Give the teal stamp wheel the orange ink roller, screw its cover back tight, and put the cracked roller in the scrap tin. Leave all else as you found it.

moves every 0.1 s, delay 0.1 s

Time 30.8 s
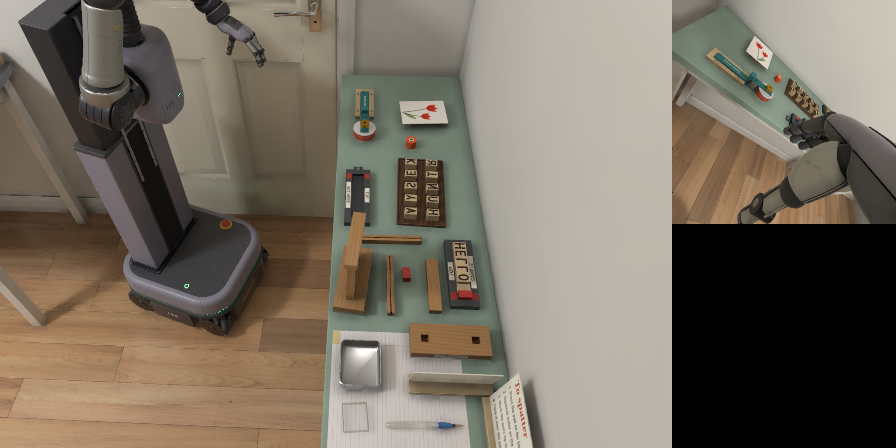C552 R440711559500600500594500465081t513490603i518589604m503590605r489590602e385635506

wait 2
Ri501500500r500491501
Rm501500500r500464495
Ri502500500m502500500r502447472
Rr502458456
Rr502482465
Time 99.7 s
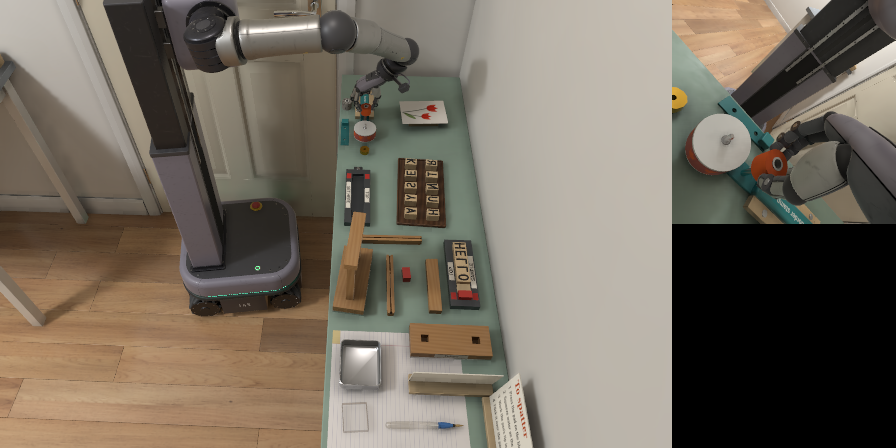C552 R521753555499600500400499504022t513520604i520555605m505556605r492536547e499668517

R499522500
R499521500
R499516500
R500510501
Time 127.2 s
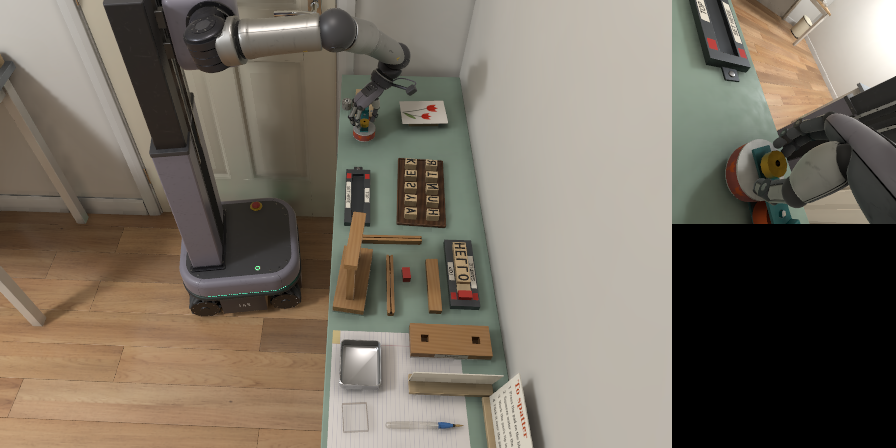C552 R520755543500600500412500452034t513516605i520562605m505563605r491534555e499666517

Rt500505500i500496500m500495500
R499499501500502500500t500505500i500496500m500495500
R499499500t500505500i500496500m500495500
R499499500500502500500t499500500i500495500m500495500
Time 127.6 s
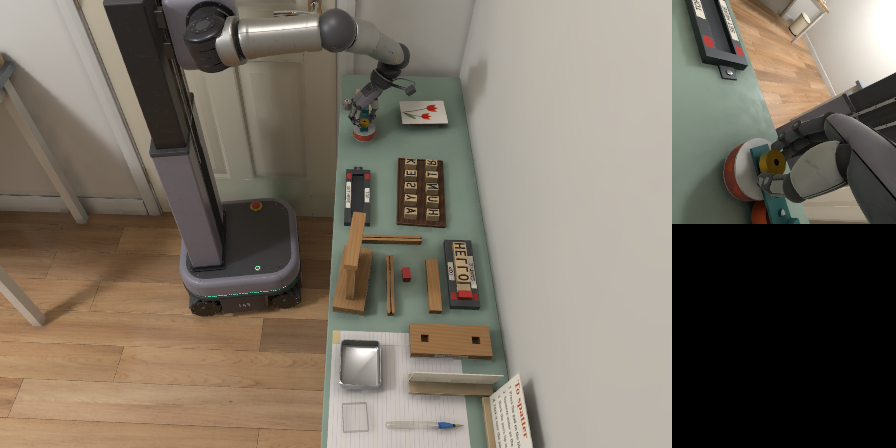C552 R520755544500600500411500454022t513522605i520557605m505556606r491534555e499666517

R499499500500503500500t500504499i500499500m500498499
R500499501500511500500t501510497i499498499m500497498r500500499
R500499501500521500500t501516495i499496498m499495497r501500497
R499499501499539500500t501515495i499494498m499493497
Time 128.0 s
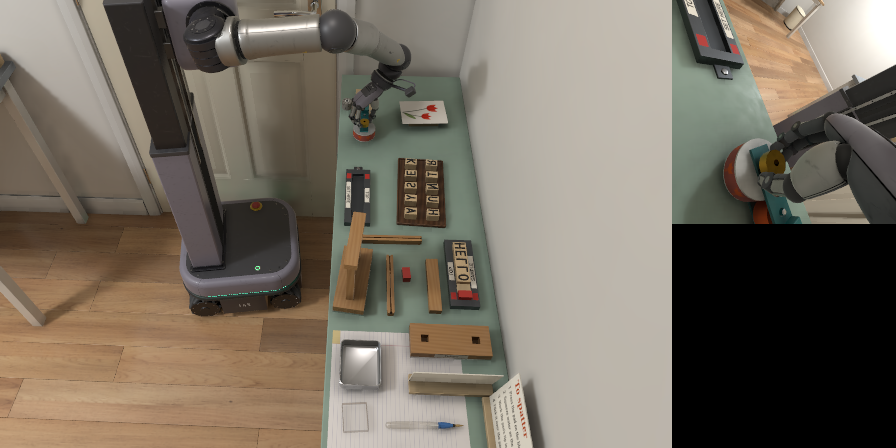C552 R520755544499600500408500461020t513523605i520556605m506556605r491534554e499666516

R499499500499554500500t501514496i499493498m500492497r500500498
R499499500500565500500r500500498
R499498501500569500500m500492497r500500498
R499498501500570500500r500500498
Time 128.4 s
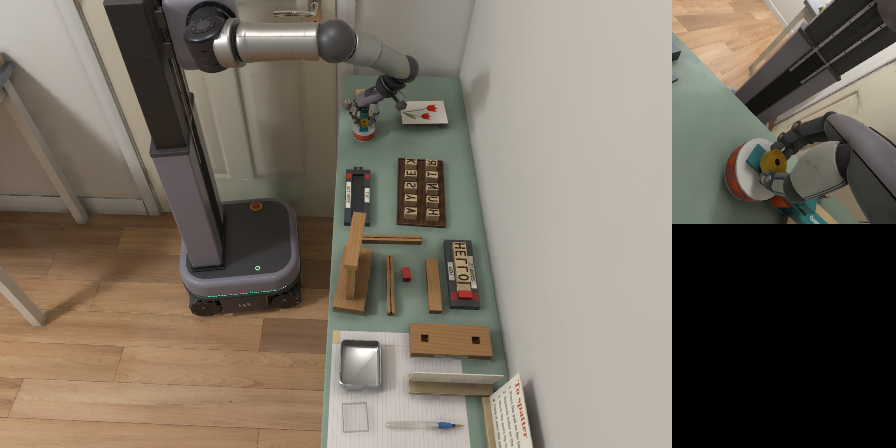C552 R520755543500600500402500521019t513524604i520556605m506556605r492534551e498667508

R499498501499570500500
R498499501500571500500t502514496r500500498
R499498500500571500500
R499499500500571500500
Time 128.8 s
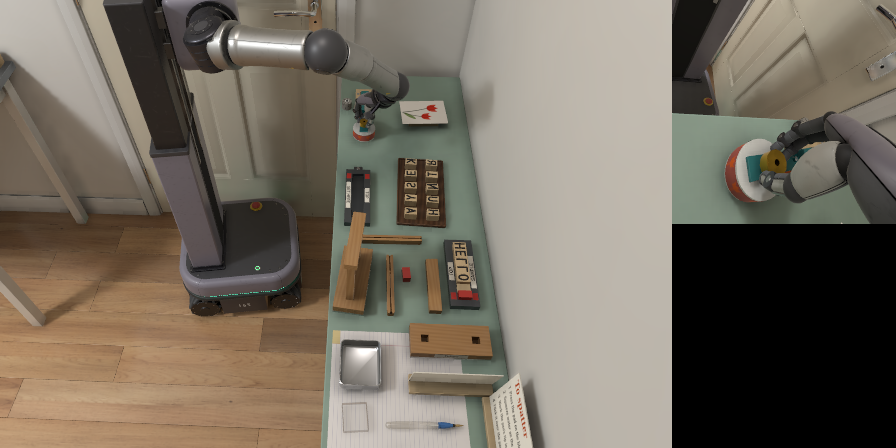C552 R520755543499600500459500591019t513524604i520555605m506556605r492534549e492661488

R499499499500570500500r500501499
R499499499500568500500
R499499499500565499500
R499499500499562499500
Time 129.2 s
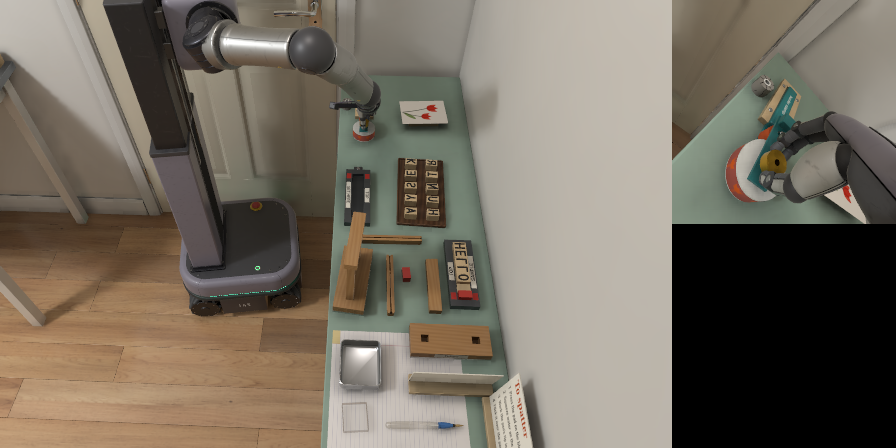C552 R520755543499600501537500593019t513524604i520555605m506556605r492535548e487654482

R499500500499560499500r500501499e504490514
R499499501499559500500e507498515
R499499501499560500500
R498499501499562500500
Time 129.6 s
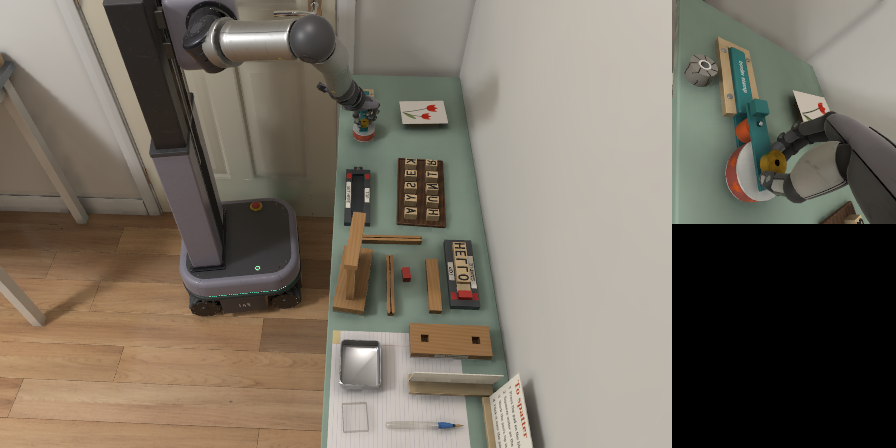C552 R519755543499600501589500546019t513524604i520555605m506556605r492536547e489652487

R498499502499564500500
R498499502499567500500e518515536
R498499503499569500500
R499499503498570500500
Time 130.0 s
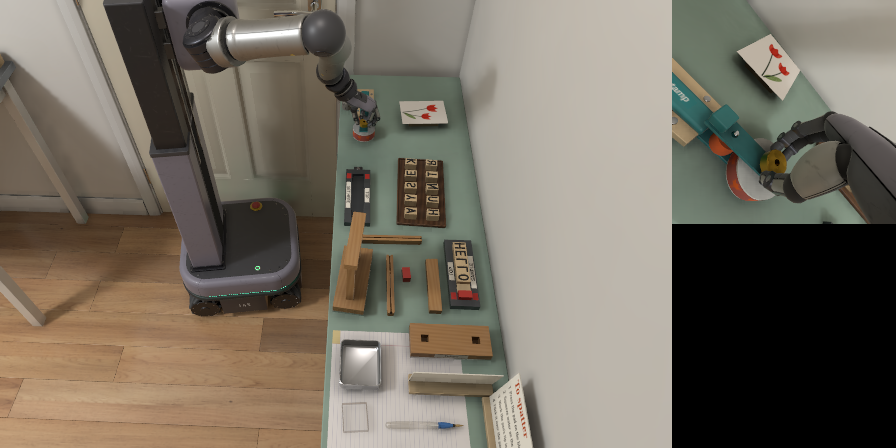C552 R519755543499600501596501471019t513524604i520555605m506556605r492536547e494656498

R499499503498570500500
R499499502499570500500e510526527
R499499502500570500500
R500499502500570500500
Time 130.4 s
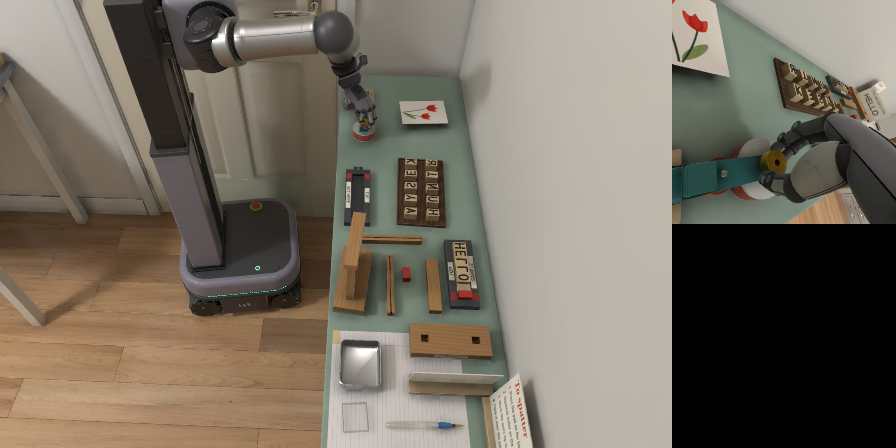C552 R519755544500600500544500410019t513524604i520555605m506556605r492536547e498664508

R500499501499570500500
R500499501499571500500
R500499501499571500500
R500499501500571500500
